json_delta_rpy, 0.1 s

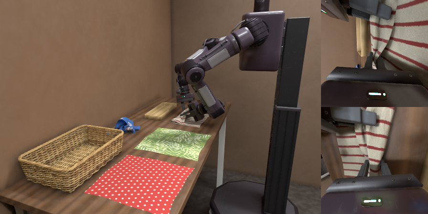R 440 -47 21, -21 14 -97, 98 0 -21, 33. L 439 55 29, 87 -13 -47, -47 1 -88, 10. Base. Camera 28 1334 489, 38 -88 -29, -92 -39 -3

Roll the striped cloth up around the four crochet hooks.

{"right": {"position": {"x": 1.2, "y": 0.5, "z": -1.3}, "rotation": {"roll": 0.1, "pitch": -1.7, "yaw": 0.0}, "grip": 0.35}, "left": {"position": {"x": -0.5, "y": 0.1, "z": 1.0}, "grip": 0.22}}
